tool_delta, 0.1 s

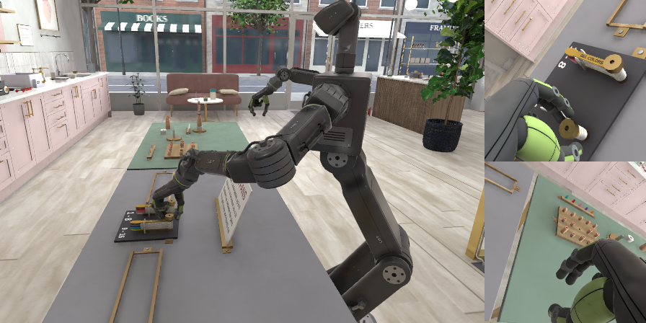R 90 294 1625, 0 100 1, -98 -1 17, 33, tips 15 23 124, 24 70 126, 6 71 125, -10 40 66, -22 39 60. L -218 498 933, 1 100 -1, 95 -1 -30, 32, tips 15 -23 124, 23 -70 125, 6 -71 125, -10 -40 66, -22 -39 60. Base. Camera 561, 1 32 95, 100 -2 0

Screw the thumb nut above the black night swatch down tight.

R500500500t500499500i500500500m500499500r500500500l500500500 L499498499501500451501t500501500i500500500m500500500r500500500l501500499 B500500500
